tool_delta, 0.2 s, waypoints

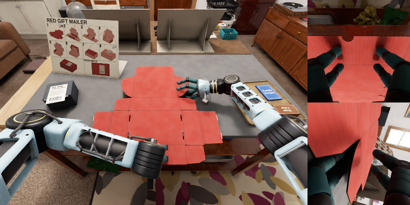R 136 484 507, -92 34 21, -37 -92 -10, 50, tips 18 -33 131, 19 33 131, -19 33 131, -19 -33 131. L -11 524 207, 0 91 42, -100 0 0, 62, tips 19 39 131, 19 -39 131, -19 -38 131, -19 39 131. Base. Head 0 49. Camera 1310, 0 75 66, 100 0 0

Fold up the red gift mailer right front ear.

R500504510501499500501t500500500i500500500m500500500r500500500 L488501483500500500499t499499499i500500500m500500500r500501500 B500499500 E499500
